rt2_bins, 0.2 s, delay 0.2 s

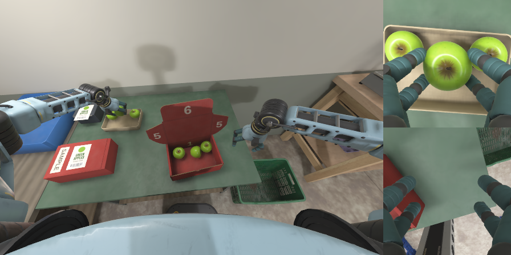R 394 -236 134, 8 2 -100, -28 -96 -4, 70, tips 18 -43 131, 19 43 131, -19 43 131, -19 -43 131. L 629 418 90, 40 6 -91, 14 -99 0, 44, tips 19 30 131, 19 -30 131, -19 -29 131, -19 30 131. Base. Head 0 55. Camera 127 1 640, 57 0 -82, 0 -100 0

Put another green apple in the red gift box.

0 128 128 128 128 128 128 94 128 128 128 128 128 128 128 128 128 128 128 128 90 105 133 136 140 133 189 128 128 128 128 128 128 128 128 128 128 128 128 128 128 128 128 128
